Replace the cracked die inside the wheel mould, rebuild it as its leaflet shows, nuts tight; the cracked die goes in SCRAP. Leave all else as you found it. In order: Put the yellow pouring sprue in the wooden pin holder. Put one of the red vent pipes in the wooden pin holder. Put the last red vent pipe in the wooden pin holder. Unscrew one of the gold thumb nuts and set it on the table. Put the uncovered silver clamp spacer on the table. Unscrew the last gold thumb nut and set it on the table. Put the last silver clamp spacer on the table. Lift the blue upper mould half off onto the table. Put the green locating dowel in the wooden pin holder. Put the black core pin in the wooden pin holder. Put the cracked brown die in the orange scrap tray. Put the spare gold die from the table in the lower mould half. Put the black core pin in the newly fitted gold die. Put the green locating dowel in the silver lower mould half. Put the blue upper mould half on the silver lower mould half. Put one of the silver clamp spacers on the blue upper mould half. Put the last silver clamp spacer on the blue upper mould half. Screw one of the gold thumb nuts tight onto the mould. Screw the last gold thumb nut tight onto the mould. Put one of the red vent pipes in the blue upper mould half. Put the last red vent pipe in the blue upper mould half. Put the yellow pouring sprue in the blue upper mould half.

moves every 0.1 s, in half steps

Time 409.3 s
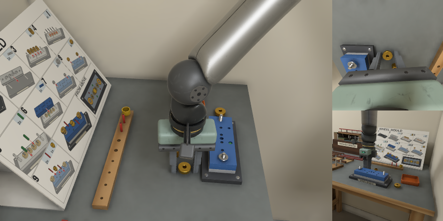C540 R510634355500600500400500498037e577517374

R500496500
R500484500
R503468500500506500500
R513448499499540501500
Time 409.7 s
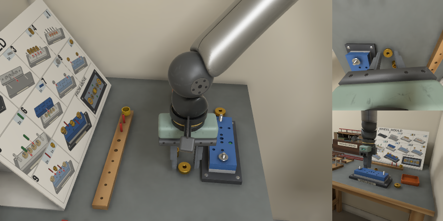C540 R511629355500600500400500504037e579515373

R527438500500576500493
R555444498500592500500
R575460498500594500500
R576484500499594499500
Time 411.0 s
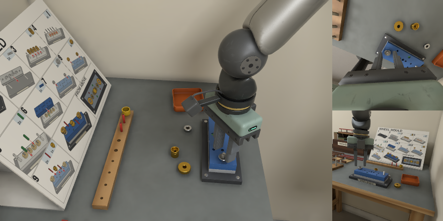C540 R530620355500600500452500587030e592495359

R501514499
R501532499
R500526500
hold
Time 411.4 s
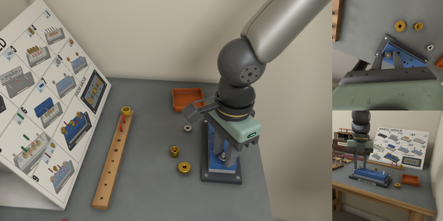C540 R530624355500600500451500587030e589497360

hold
R501500501500500500470
hold
R500500500
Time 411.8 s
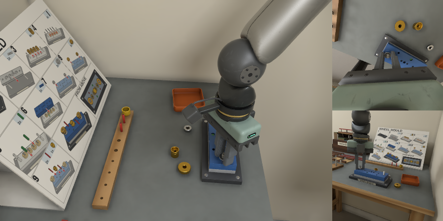C540 R530624355500600500451500587019e589497360

hold
hold
hold
R500476500
R499456496500506500500
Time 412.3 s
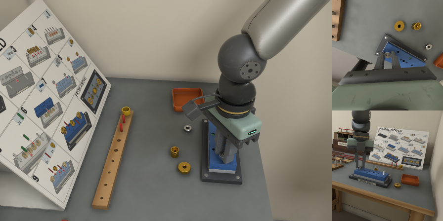C540 R530621355500600500452500588019e591496359

R497466467500540500500
R494494440499576499500
R491528429500590500500
R492556436500592500500
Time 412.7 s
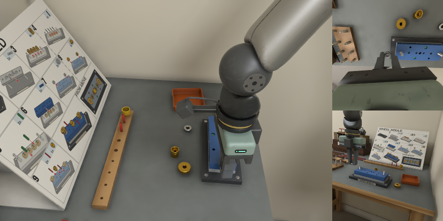C540 R529622342500600500506500600019e587493349

R496568457500594500500
R499564479500588500500
R499542493500554500500
R499518499500518500500
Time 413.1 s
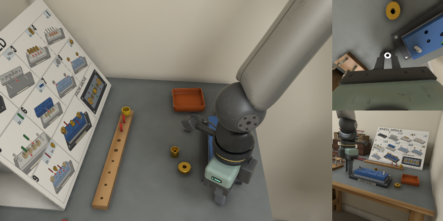C540 R528633338500600500553500585019e576498341

R501504501
R501502501
R500502500
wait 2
R500500500500500500512
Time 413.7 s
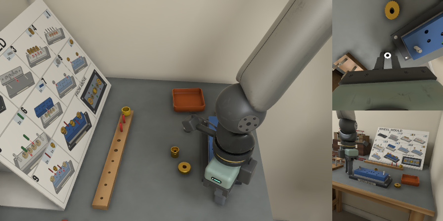C540 R528634338500600500554500584019e575498341

hold
hold
hold
R500492500e507496507
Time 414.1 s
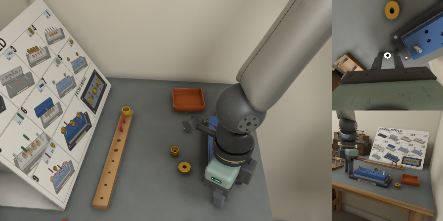C540 R528634338500600500554500584031e575498341

R500476500
R500456503500510500500
R500438506500530500500
R502428517500544500540
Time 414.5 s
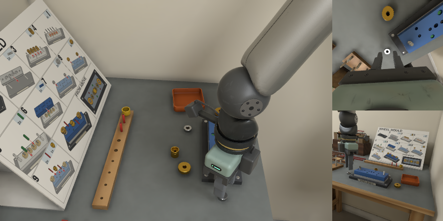C540 R528627338500600500560500580031e582493340

R504424534500546500500
R505432553500546500500
R506448568500548500500
R507472581500548500500
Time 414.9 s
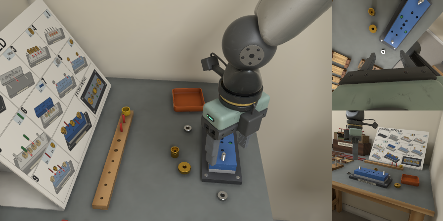C540 R530610350500600500587500550071e592487339

R508496588500546500500
R507522581500546500500
R506546568500546500500
R505556547500546500500
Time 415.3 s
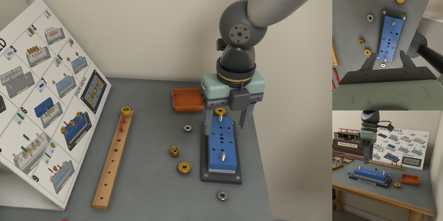C540 R531614367500600500599500516071e589490344

R502550523500546500500e470524520
R501534507500534500500
R500516503501516501500
hold
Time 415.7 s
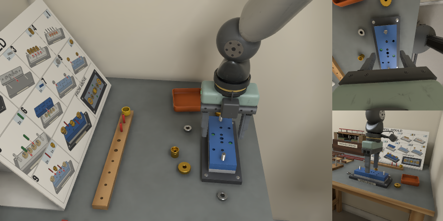C540 R531622370500600500600500491071e585494347

hold
hold
R500504500
R501512499499500499500
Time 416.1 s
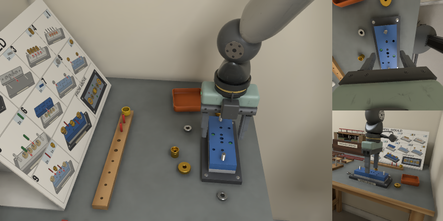C540 R532623370500600500600500491071e584494347

R501526499
R500534500
R500524500
hold
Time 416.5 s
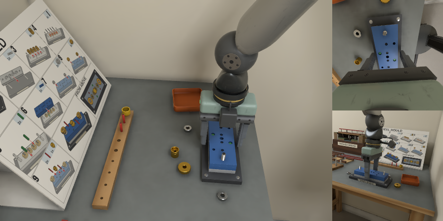C540 R532628370500600499600500491071e581497349

R500500500
R499500499500500500460
R500500500500500500460
R500500500500500500460
R500500500500500500490
R500500500500500500490
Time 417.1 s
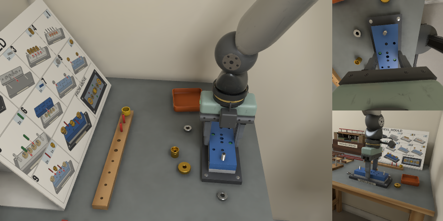C540 R532628370500600500600500491056e581497349

R500500500500500500490
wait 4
R500488500
R500476500
R500468500
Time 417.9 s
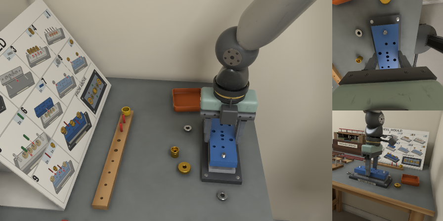C540 R532625370500600500600500491056e582496348

R500464500
R499462501
R494462503
R471462516
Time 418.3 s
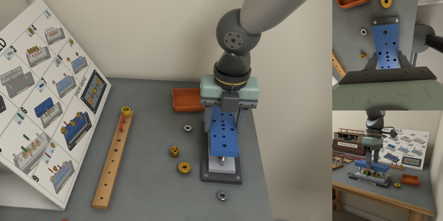C540 R530617371500600499600500491056e586492346

R444464531
R421480544
R409496549
R406512552501500501500
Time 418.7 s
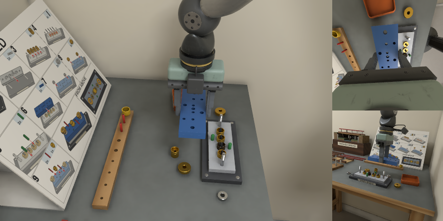C540 R515614379501600499600499491056e579499350

R408526550e441570536
R415544546e441582539
R425558543
R448568529
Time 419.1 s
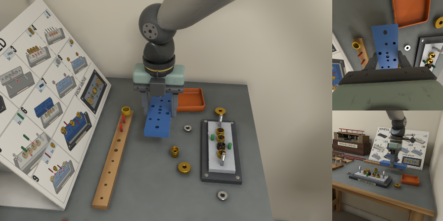C540 R495625390500600500600500491056e566516357

R471568516
R490544507
R499518501
hold
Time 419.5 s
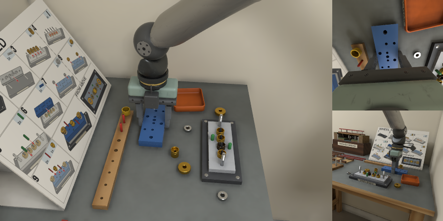C540 R492634392500600500600500491056e561525360

R500500500
hold
hold
R500500500500500500514
hold
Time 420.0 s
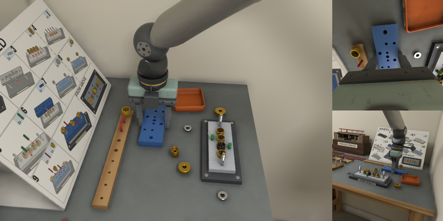C540 R492634392500600500600500491056e561525360

hold
R501502499
R501498499
R500478500
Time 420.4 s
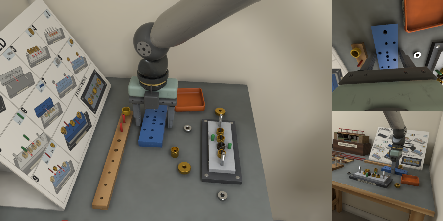C540 R492633391500600500600500491070e561525360

R503456500
R516440493
R533432483500500500470
R558438471
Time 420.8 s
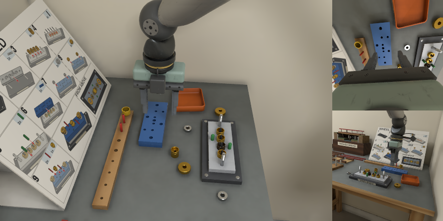C540 R498619389499600500600501491044e566515357

R579452462
R591468457
R594480454e562434475
R595494452
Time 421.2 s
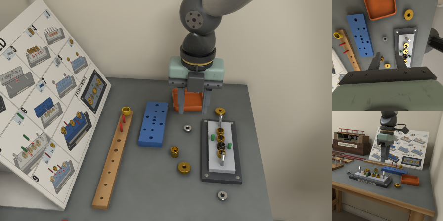C540 R515613380499600500600501491040e580498350

R592506455
R572518466
R546524479
R522518488
